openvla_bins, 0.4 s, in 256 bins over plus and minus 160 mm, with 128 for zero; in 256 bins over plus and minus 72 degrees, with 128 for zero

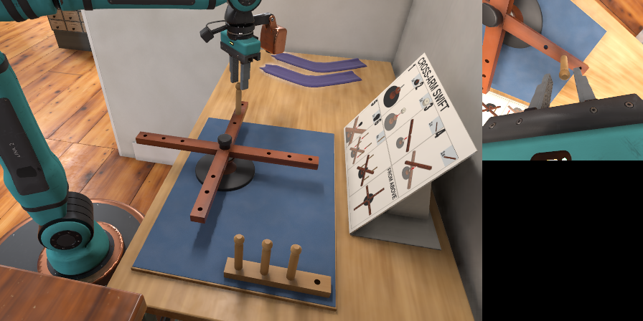R -5 -209 900, -2 77 64, -56 -54 63, 36. Camera 609, 2 -77 -64

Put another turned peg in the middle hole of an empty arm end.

143 173 73 128 128 128 84
